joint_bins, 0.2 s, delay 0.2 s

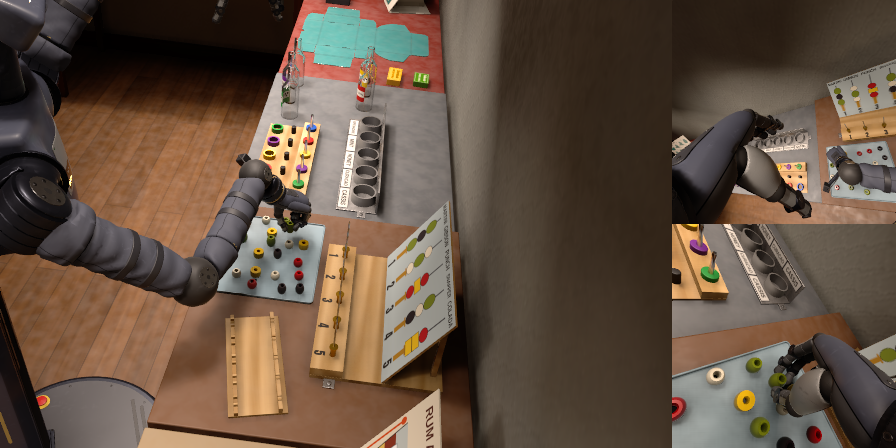R joints 47 2 -58 76 15 -74 45, 602 64 904, 0 0 -100, 98 21 0, 11, tips 16 34 124, 24 63 125, 6 57 124, -10 40 61, -21 40 55. L joints 139 21 -88 80 100 -98 60, 491 54 1453, 0 0 -100, -100 0 0, 96, tips 15 12 123, 21 -106 124, 4 -106 125, -13 -107 122, -28 -104 102. Torso joints 772. Base. Camera 195 -1145 1977, 31 71 -64, 94 -33 9

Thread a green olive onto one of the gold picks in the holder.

140 136 135 131 143 121 119 0 128 129 128 128 126 128 128 127 128 128 129 127 128 128 127 128 128 128 128 128 128 128 255 128 128 128 128 128 128 128 128 128 128 128 128 128 128 128 128 128 128 128
